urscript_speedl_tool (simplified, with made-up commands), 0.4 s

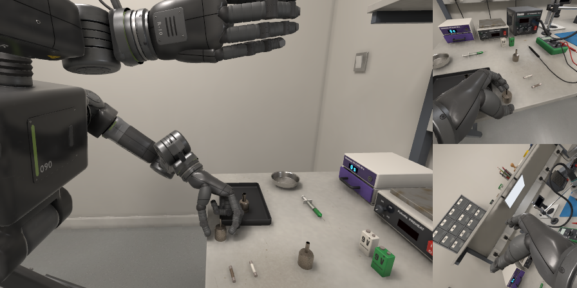R 52 -76 343, 81 -9 57, 57 -3 -82, 96, tips 15 -12 123, 21 106 124, 4 106 125, -13 107 122, -28 104 102. L 3 330 414, 5 83 -56, -100 0 -9, 38, tips 15 -20 125, 24 -73 125, 7 -74 126, -10 -40 66, -22 -39 60. Camera 351, 0 30 95, 100 1 0

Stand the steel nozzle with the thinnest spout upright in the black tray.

right: speedl(in_tool([0.000, 0.000, 0.000, 0.00, 0.00, 0.00]), a=5)
right: rq_move(0)
right: set_thumb([0.000, 0.000, 0.000])
right: set_index([0.000, 0.000, 0.000])
right: set_middle([0.000, 0.000, 0.000])
right: set_ring([0.000, 0.000, 0.000])
right: set_little([0.000, 0.000, 0.000])
left: speedl(in_tool([0.000, 0.000, 0.000, 0.00, 0.00, 0.00]), a=5)
left: rq_move(200)
left: set_thumb([0.000, -0.026, -0.001])
left: set_index([0.000, 0.019, 0.001])
left: set_middle([0.000, 0.019, -0.002])
left: set_ring([0.000, 0.000, 0.000])
left: set_little([0.000, 0.000, 0.000])
